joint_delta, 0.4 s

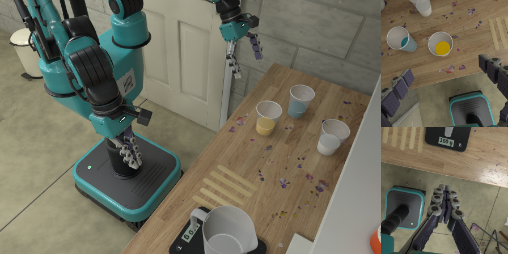R joints 24 17 110 5 78 -25, 556 -389 249, 23 0 -97, -1 -100 0, 0. L joints -9 13 118 -2 59 7, 625 91 243, 51 -5 -86, -6 -100 2, 116. Torso joints 235. Camera 908 -674 844, -37 56 -74, 83 55 0

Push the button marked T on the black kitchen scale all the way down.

R513630648567377469500 L517612828507291459500
